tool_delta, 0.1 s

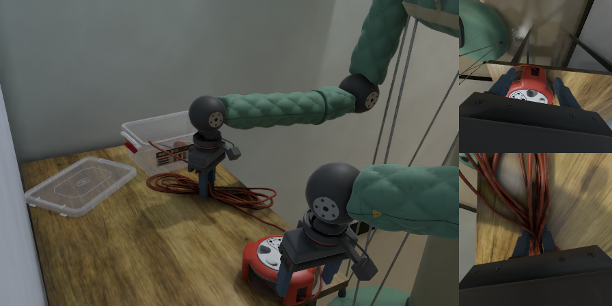R -40 554 917, 0 100 0, -45 0 -89, 23. L 146 506 543, -8 98 19, -93 0 -36, 78. Camera 1326, 1 44 90, 100 -3 0

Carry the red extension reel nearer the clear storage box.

R500500501500500500491 L499500519500500500500
